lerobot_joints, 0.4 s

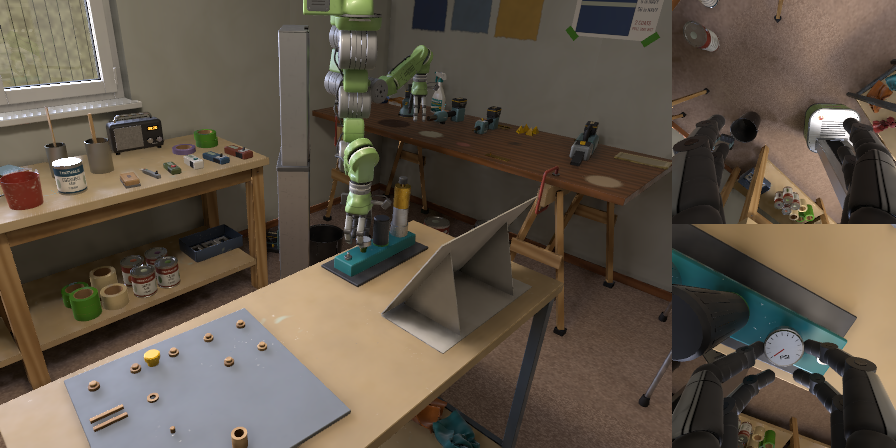R joints 90 -13 9 118 115 153 135, 82 -477 89, 0 0 -100, -33 -94 0, 40, tips 18 -28 147, 18 29 147, -18 18 145, -18 -19 145. L joints 38 -10 74 54 105 165 157, 415 457 233, 0 0 -100, 0 -100 0, 126, tips 18 74 147, 18 -74 147, -18 -74 147, -18 74 147. Torso joints 814. Base. Camera -43 -1734 751, 4 90 -44, 100 -4 2
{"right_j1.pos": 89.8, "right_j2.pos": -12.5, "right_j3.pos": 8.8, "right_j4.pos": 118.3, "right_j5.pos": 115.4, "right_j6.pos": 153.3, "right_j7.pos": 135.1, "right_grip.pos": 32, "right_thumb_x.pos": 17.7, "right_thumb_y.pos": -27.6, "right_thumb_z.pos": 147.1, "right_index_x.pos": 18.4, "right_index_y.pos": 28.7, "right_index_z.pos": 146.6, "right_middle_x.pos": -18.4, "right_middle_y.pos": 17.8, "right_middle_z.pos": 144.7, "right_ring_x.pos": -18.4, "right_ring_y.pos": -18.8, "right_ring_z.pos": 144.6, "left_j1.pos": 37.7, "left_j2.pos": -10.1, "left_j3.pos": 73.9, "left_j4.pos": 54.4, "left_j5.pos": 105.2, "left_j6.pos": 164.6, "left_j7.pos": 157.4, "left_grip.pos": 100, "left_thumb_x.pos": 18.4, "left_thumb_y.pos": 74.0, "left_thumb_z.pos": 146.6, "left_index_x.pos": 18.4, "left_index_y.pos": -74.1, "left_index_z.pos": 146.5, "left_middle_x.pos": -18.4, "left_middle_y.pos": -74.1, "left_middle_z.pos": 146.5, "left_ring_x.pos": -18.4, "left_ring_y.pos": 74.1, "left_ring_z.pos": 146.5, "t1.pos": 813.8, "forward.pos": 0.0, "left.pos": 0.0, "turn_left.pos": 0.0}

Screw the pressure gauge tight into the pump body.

{"right_j1.pos": 90.0, "right_j2.pos": -12.8, "right_j3.pos": 10.8, "right_j4.pos": 116.6, "right_j5.pos": 115.7, "right_j6.pos": 152.9, "right_j7.pos": 123.6, "right_grip.pos": 37, "right_thumb_x.pos": 17.7, "right_thumb_y.pos": -31.4, "right_thumb_z.pos": 147.3, "right_index_x.pos": 18.4, "right_index_y.pos": 32.2, "right_index_z.pos": 146.7, "right_middle_x.pos": -18.4, "right_middle_y.pos": 20.3, "right_middle_z.pos": 144.6, "right_ring_x.pos": -18.4, "right_ring_y.pos": -21.3, "right_ring_z.pos": 144.6, "left_j1.pos": 37.8, "left_j2.pos": -10.1, "left_j3.pos": 73.9, "left_j4.pos": 54.3, "left_j5.pos": 105.2, "left_j6.pos": 164.6, "left_j7.pos": 157.4, "left_grip.pos": 100, "left_thumb_x.pos": 18.4, "left_thumb_y.pos": 74.0, "left_thumb_z.pos": 146.6, "left_index_x.pos": 18.4, "left_index_y.pos": -74.1, "left_index_z.pos": 146.5, "left_middle_x.pos": -18.4, "left_middle_y.pos": -74.1, "left_middle_z.pos": 146.5, "left_ring_x.pos": -18.4, "left_ring_y.pos": 74.1, "left_ring_z.pos": 146.5, "t1.pos": 813.8, "forward.pos": -0.1, "left.pos": -0.1, "turn_left.pos": 0.0}
